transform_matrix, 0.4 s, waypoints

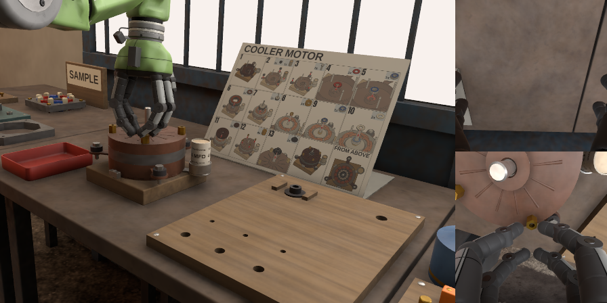R 363 1 114, -12 -12 -99, 69 -72 0, 16, tips 18 -16 147, 18 16 147, -18 10 146, -18 -9 146. L 522 358 125, 0 0 -100, -31 95 0, 126, tips 19 86 139, 18 -86 139, -18 -86 139, -18 86 139. Base. Camera 81 -681 307, 54 79 -30, 83 -55 6
right matrix: 0.711 0.693 -0.118 0.363 0.683 -0.721 -0.118 0.001 -0.167 0.003 -0.986 0.114; gripper: 0.016; thumb: 0.018 -0.016 0.147; index: 0.018 0.016 0.147; middle: -0.018 0.010 0.146; ring: -0.018 -0.009 0.146
left matrix: -0.950 -0.312 0.003 0.522 -0.312 0.950 -0.004 0.358 -0.002 -0.005 -1.000 0.125; gripper: 0.126; thumb: 0.019 0.086 0.139; index: 0.018 -0.086 0.139; middle: -0.018 -0.086 0.139; ring: -0.018 0.086 0.139
base: 0.000 0.000 0.000

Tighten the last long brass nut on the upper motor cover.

right matrix: -0.131 0.991 0.024 0.377 0.976 0.133 -0.174 -0.005 -0.175 0.001 -0.985 0.113; gripper: 0.022; thumb: 0.018 -0.019 0.146; index: 0.018 0.019 0.146; middle: -0.018 0.019 0.146; ring: -0.018 -0.018 0.146
left matrix: -0.950 -0.312 0.003 0.522 -0.312 0.950 -0.003 0.357 -0.002 -0.004 -1.000 0.125; thumb: 0.019 0.087 0.139; index: 0.018 -0.087 0.139; middle: -0.018 -0.085 0.140; ring: -0.018 0.087 0.139
